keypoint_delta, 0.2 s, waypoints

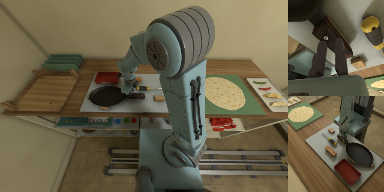R -77 505 381, 2 100 -1, 41 0 91, 17. Camera 590, 0 83 55, 100 0 0

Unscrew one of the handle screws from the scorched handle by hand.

R496504491493500503496500501
